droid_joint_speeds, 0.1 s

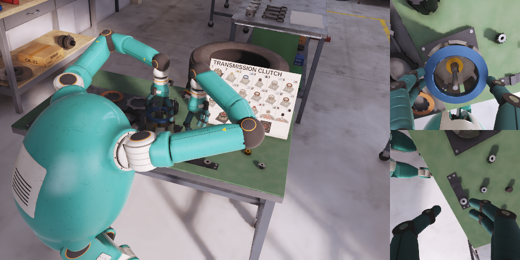R joints 114 71 -59 124 113 -100 75, 380 -153 170, 1 0 -100, 99 13 1, 52, tips 0 -35 145, 12 34 146, -12 35 147. L joints 119 61 -75 119 -74 88 4, 402 91 107, -1 -1 -100, 15 -99 1, 112, tips 0 68 145, 12 -62 147, -12 -61 147. Torso joints 413. Base. Camera -438 -933 945, 59 57 -57, 73 -68 8

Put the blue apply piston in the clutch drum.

[0.01, 0.00, 0.00, -0.01, 0.00, -0.01, 0.00, 0.59, 0.000, 0.000, 0.000, 0.000, 0.000, 0.000, 0.000, 0.000, 0.000, -0.07, 0.00, -0.03, 0.04, -0.09, -0.05, 0.01, 0.23, 0.000, 0.000, 0.000, 0.000, 0.000, 0.000, 0.000, 0.000, 0.000, -0.002, 0.000, 0.000, 0.00]
